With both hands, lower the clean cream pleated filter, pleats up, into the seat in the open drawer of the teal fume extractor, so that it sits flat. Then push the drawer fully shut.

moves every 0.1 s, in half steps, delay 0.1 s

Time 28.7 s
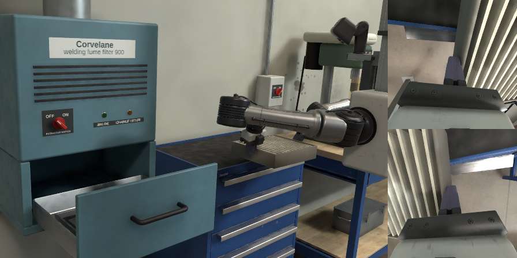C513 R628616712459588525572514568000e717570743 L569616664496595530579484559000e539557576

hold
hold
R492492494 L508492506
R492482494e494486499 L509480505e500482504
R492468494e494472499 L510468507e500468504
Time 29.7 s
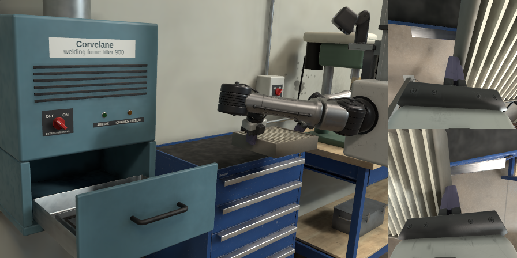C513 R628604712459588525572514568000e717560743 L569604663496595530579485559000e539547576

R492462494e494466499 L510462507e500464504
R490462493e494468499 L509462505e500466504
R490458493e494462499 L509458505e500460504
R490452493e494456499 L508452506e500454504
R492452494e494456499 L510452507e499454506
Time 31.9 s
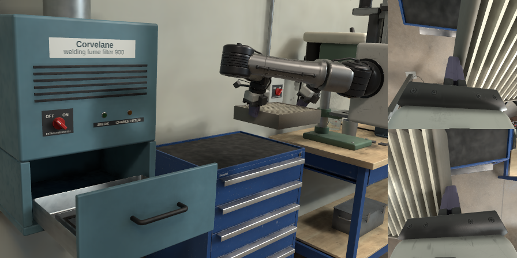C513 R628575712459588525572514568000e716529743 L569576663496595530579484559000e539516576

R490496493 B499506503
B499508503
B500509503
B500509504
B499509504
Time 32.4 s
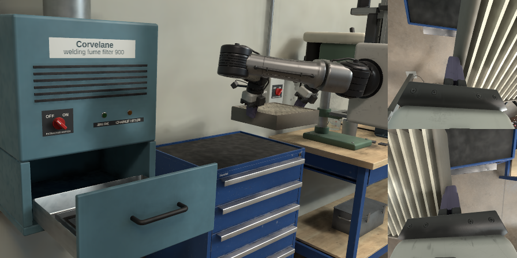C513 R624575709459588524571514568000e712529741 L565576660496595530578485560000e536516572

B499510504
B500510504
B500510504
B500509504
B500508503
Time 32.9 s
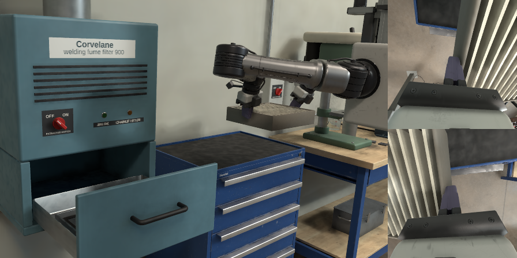C513 R618575704459588524570514570000e706529738 L560576654495595530577485561000e533516566

B499507503
B499506503
B500505502
B501504501
hold
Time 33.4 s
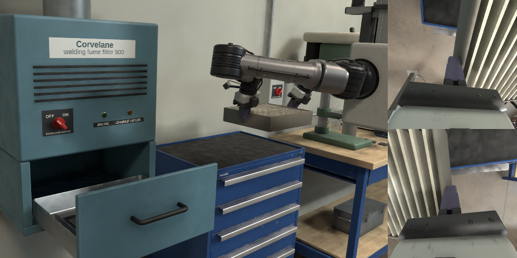C513 R615575701458588523570514570000e702529735 L557576650495595530577485562000e530516562

hold
B499501501
B500503502
B500505502
B500507502
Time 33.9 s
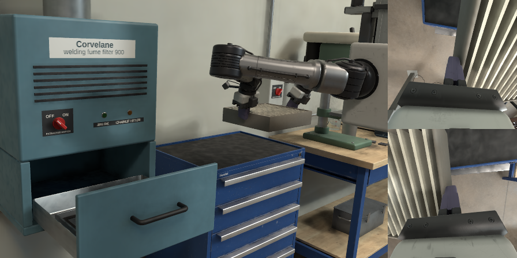C513 R614575700458588523569514571000e701529735 L556576649495595530577484562000e530516561

B500508503
B500509504
B500509504
B500510504
B500510504
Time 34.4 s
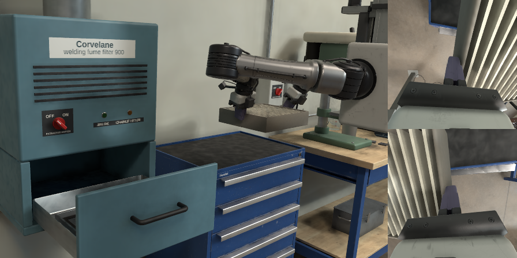C513 R609575697458588523568514571000e696529732 L552576645495595530576485563000e527516556

B500510504
B500510504
B500509504
B500508503
B500507503
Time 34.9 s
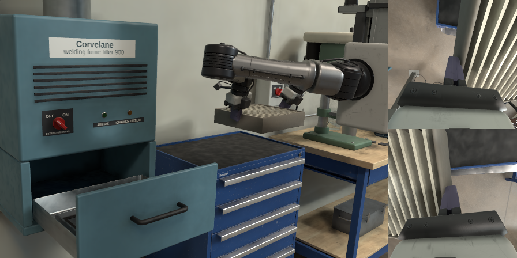C513 R603575692458588522567514572000e689529729 L547576640494595529575485564000e523516550

B500506502
B500505502
hold
B500501501
B500501500
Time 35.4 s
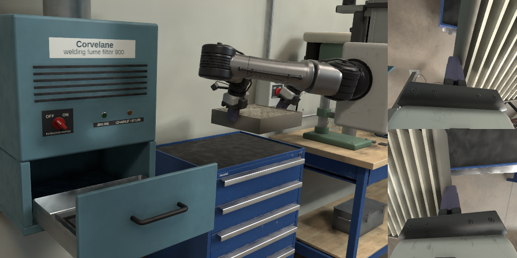C513 R600575690457588522567514573000e686529727 L545576637494595529574485565000e521516547

B500502501
B500504501
B500505502
B500507503
B500508503
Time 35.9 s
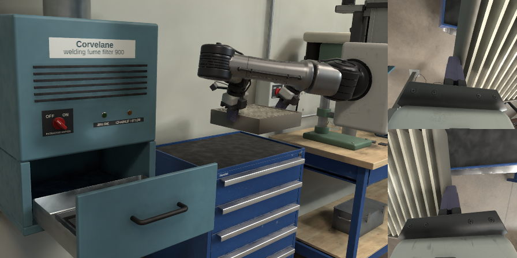C513 R599575688457588522567514573000e685529726 L543576636494595529574485565000e520516546

B500509503
B501509504
B501510505
B500510504
B500510504
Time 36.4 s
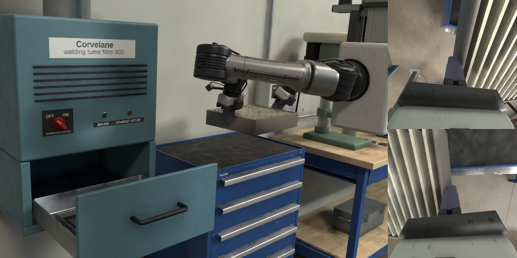C513 R594575685457588521565514574000e679529724 L539576631494595529573484566000e517516541

B500510504
B500509504
B501508503
B501507503
B500506502
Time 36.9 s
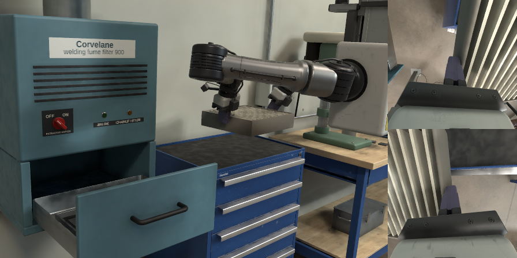C513 R588575680457588520564514575000e673529721 L535576625493595529572485567000e514516535

B500504502
B500503501
hold
hold
B500502501
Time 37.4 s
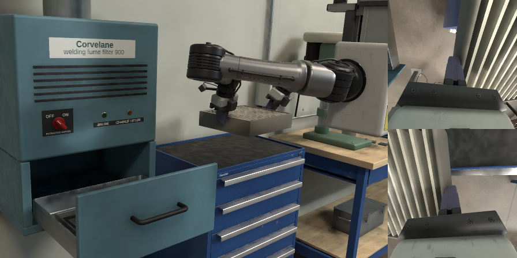C513 R586575678457588520564514575000e671529719 L533576623493595529572485568000e513516533

B501504502
B501506502
B500507503
B500508503
B501509504
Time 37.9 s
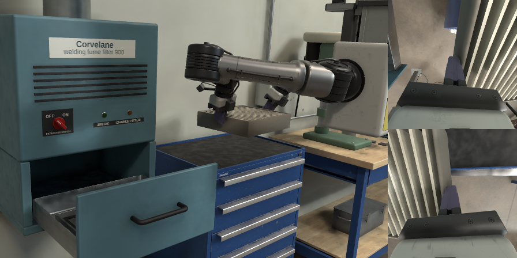C513 R584575676457588520563514576000e668529718 L531576621493595529571484568000e511516531

B501509504
B500510504
B500510504
B501510504
B501510504
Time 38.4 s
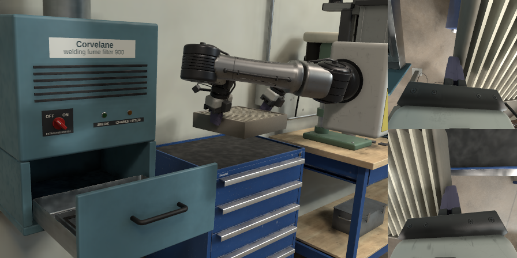C513 R579575672456588519562514577000e662529714 L526576616492595529570485569000e508516525

B501509504
B501508503
B500507502
B500505502
B501504502
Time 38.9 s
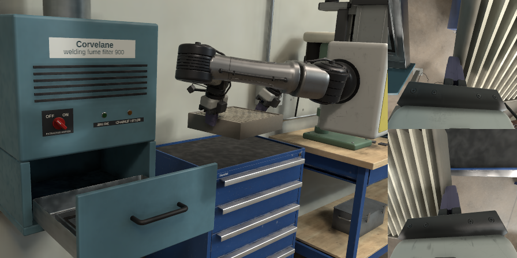C513 R574575668456588519561514578000e657529711 L522576611492595529569484570000e505516520

hold
hold
B500501501
B500503501
B500505502
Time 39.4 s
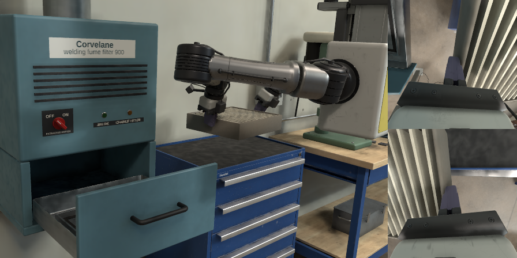C513 R573575667456588518561514578000e655529711 L521576610492595529569484571000e505516519

B501506502
B501507503
B501508503
B501509504
B501509504
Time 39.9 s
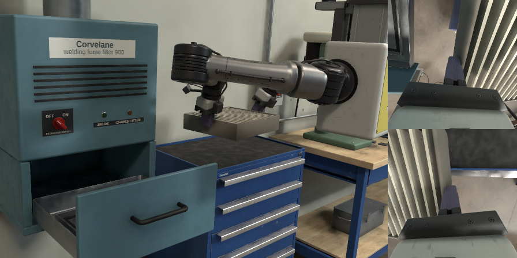C513 R569575664456588518560514578000e651529709 L518576607492595529568484571000e502516515

B501510504
B501510504
B501510504
B501509504
B501509504
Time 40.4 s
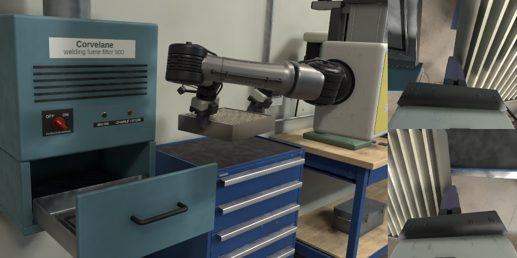C513 R563575659455588517559514579000e645529705 L513576601491595529567485572000e499516510

B501508503
B501507502
B501505502
B500504502
hold
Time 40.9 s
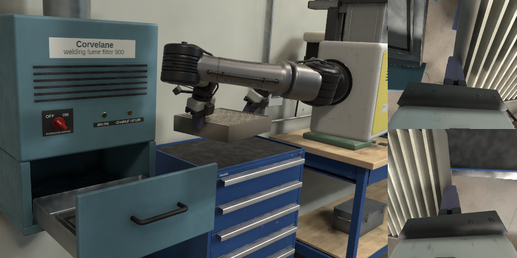C513 R559575656455588517558514580000e640529703 L510576597491595529567485573000e497516505

hold
B501501500
B501503501
B500505502
B500506503
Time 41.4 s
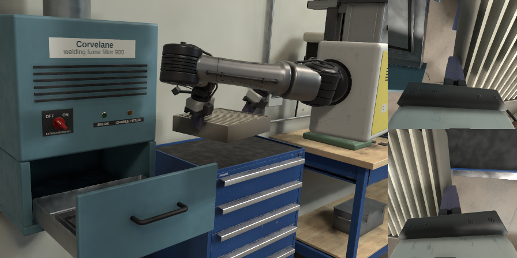C513 R558575655455588517558514580000e639529702 L509576596491595529566484573000e496516504

B501507503
B502508503
B502509504
B501510504
B501510504
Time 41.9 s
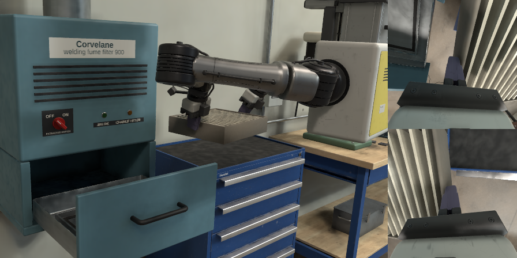C513 R554575651455588516557514581000e634529699 L506576592490595528565484574000e494516500

B502510504
B502510504
B501509504
B501508504
B501507503
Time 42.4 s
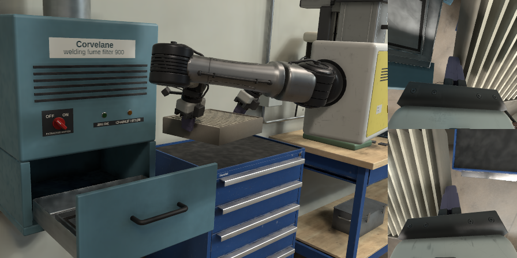C513 R549575646455588515556514582000e628529696 L501576586490595528564485575000e491516494

B501506502
B501505502
B501504501
hold
B500501500
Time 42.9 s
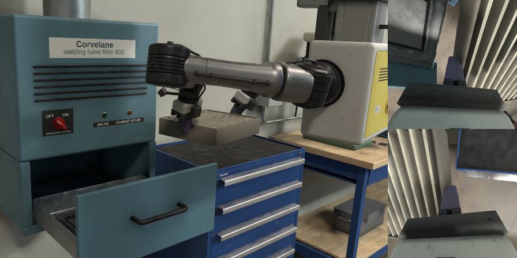C513 R545575644455588515555514582000e625529694 L498576583490595528564485576000e489516491

B500501501
B500503502
B501505502
B502506503
B501508503
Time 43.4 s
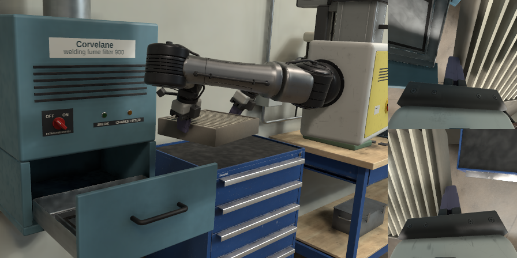C513 R544575642455588515555514582000e623529693 L497576582490595528563485576000e488516490

B501509503
B502509504
B502509504
B502510504
B502510504
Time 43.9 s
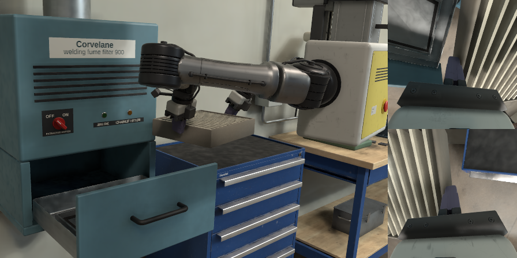C513 R539575638454588514554514583000e618529690 L493576577489595528562484577000e485516485

B502510504
B501509504
B501508503
B502507503
B501505502
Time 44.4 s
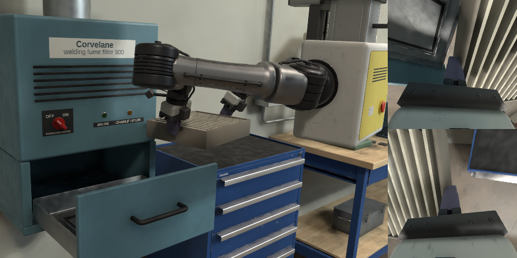C513 R534575633454588514552514584000e612529686 L489576571489595528561485578000e482516479

B501504502
hold
B500501501
B500502501
B501504501
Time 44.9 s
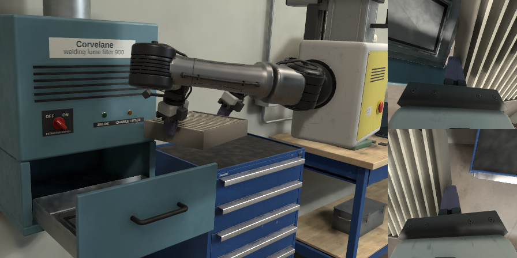C513 R532575632454588513552514584000e609529685 L487576570489595528561485578000e481516477

B501506502
B501508503
B502509504
B502509504
B502507503
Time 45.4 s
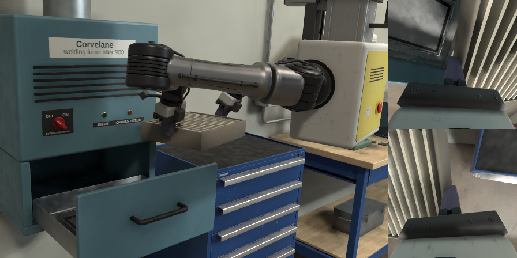C513 R529575629454588513551514585000e606529683 L485576566489595528560485578000e479516474

B501505502
hold
hold
hold
hold
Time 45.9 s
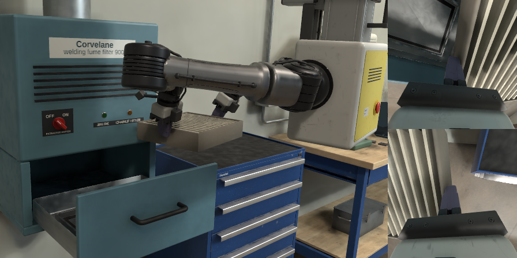C513 R527575626454588513551514585000e603529681 L483576563488595528560485579000e478516471

hold
R481506477499502502500 L490506497
R467518463 L472518485504506497500
R453530447496504503500 L456530473503508499500
R446536439498506504500 L448536466503508499500
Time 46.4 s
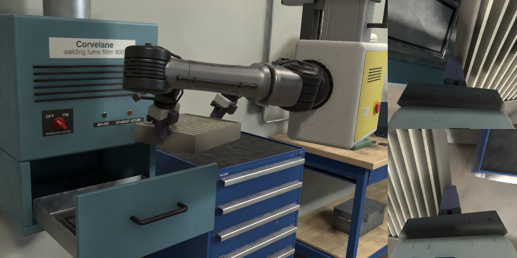C513 R524577624454588514552514584000e598531679 L479578562489595528561484578000e479518468

R442540434499506502500e419528452 L440540463503508499500
R438540432499506502500e418524445 L437542461503508499500
R438540432498508504500 L436544463503510499500
R439540431498508504500 L436544463503510499500
R439542431498508504500 L437542461503508499500
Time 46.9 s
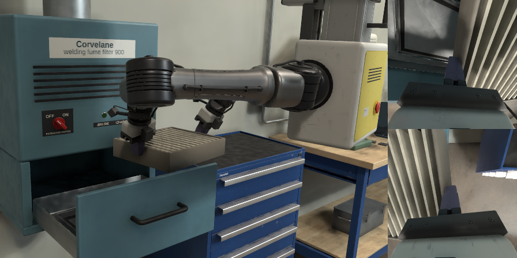C513 R510589609455588517558514580000e579539666 L462590550491595529566484573000e482524459

R437542430498506504500 L437542461503508499500e503510490
R439540431499506502500 L436542463503510499500
R439540431499508502500 L435542464503510499500
R437540430498508504500e448528417 L436544463503510499500
R437540430498508504500e453524415 L438544464503508499500
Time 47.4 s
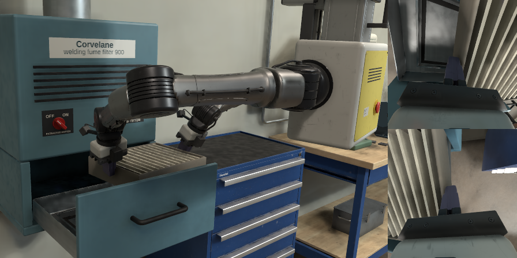C513 R495602593457588521564513576000e563549648 L442602537493595530572484568000e483528457

R440538433498506504500 L441542465503508499500
R442536437498506504500 L444538469503508499500
R453528447498506504500 L455532477503508499500
R464520457498504504500 L469522486501506498500
R476508472 L486512497
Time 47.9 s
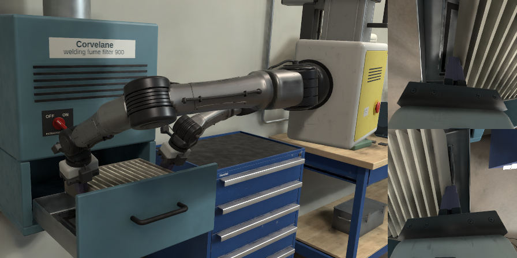C513 R481613578458588524569514571000e554555627 L425613525495595531576483563000e482534461

hold
L508500511503502499500
R492496494 L508498511
hold
R493498492 L507500513
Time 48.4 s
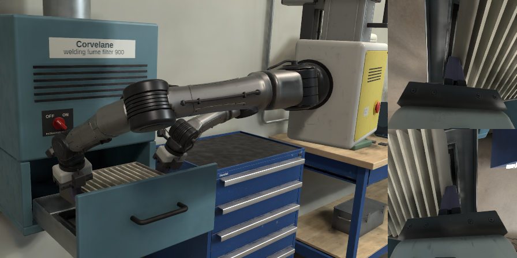C513 R479615575458587524569514571000e553557623 L423615524495595531577484562000e481536462

R492516494499502502500 L503520515
R488536496 L502540519502504496500
R488546496 L502552519
R490548497499502502500 L502554519503504499500
R491542495 L504546518
